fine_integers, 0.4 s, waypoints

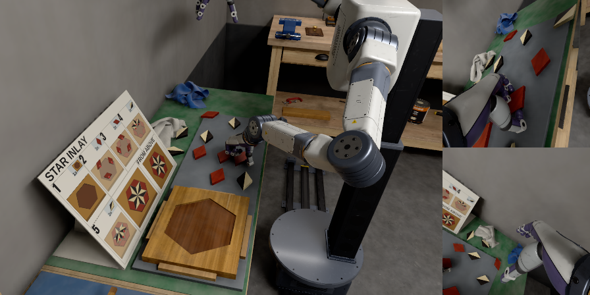R 516 70 443, 0 0 -100, 100 0 0, 96, tips 15 -12 123, 21 106 124, 4 106 125, -13 107 122, -28 104 102. L 388 222 13, 0 0 -100, -73 69 0, 29, tips 16 -17 107, 16 -78 107, 6 -43 74, -10 -40 66, -22 -39 60. Camera 305 1139 711, 13 -80 -58, -98 -19 4
51620,7002,44339,-22214,-22212,1,9600,1493,-1194,12310,2112,10563,12425,394,10617,12531,-1256,10667,12163,-2814,10435,10223,38751,22209,1331,12414,-28846,-46,2910,1620,-1658,10667,1589,-7795,10749,625,-4341,7435,-971,-4026,6621,-2155,-3928,5996

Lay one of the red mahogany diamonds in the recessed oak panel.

51597,6999,44343,-22215,-22214,0,9600,1493,-1193,12310,2112,10562,12425,393,10616,12531,-1256,10666,12164,-2814,10435,10224,38747,22205,1369,12413,-28848,-45,2216,1711,-2120,10679,1689,-7295,10749,626,-4338,7366,-977,-4029,6551,-2141,-3935,5996
